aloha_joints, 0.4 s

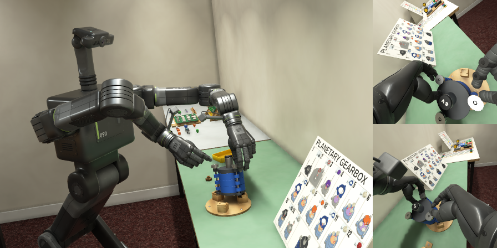R joints 110 0 -121 118 -141 91 17, 457 66 168, 60 54 -59, 67 -75 0, 0, tips 15 38 124, 16 56 125, 7 44 75, -10 40 66, -22 39 59. L joints 86 36 -83 90 77 -57 14, 564 93 142, 0 0 -100, -75 66 0, 34, tips 14 -22 124, 24 -71 125, 6 -71 125, -10 -40 66, -22 -39 59. Torso joints 293. Base. Camera 1139 -1039 628, -55 80 -24, 84 53 -12
[1.502, 0.634, -1.455, 1.562, 1.341, -0.986, 0.236, 0.36, 0.014, -0.022, 0.124, 0.024, -0.071, 0.125, 0.006, -0.071, 0.125, -0.010, -0.040, 0.066, -0.022, -0.039, 0.059, 1.927, -0.002, -2.104, 2.056, -2.457, 1.587, 0.301, 0.00, 0.015, 0.038, 0.124, 0.016, 0.056, 0.125, 0.007, 0.044, 0.075, -0.010, 0.040, 0.066, -0.022, 0.039, 0.059, 0.293, 0.000, 0.000, 0.000]

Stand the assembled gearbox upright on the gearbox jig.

[1.496, 0.635, -1.458, 1.564, 1.335, -0.980, 0.238, 0.35, 0.016, -0.023, 0.124, 0.023, -0.071, 0.125, 0.007, -0.070, 0.125, -0.010, -0.040, 0.066, -0.021, -0.039, 0.060, 1.920, -0.007, -2.107, 2.041, -2.460, 1.579, 0.296, 0.00, 0.015, 0.037, 0.124, 0.016, 0.056, 0.125, 0.006, 0.043, 0.074, -0.010, 0.040, 0.066, -0.021, 0.039, 0.059, 0.293, 0.000, 0.000, 0.000]
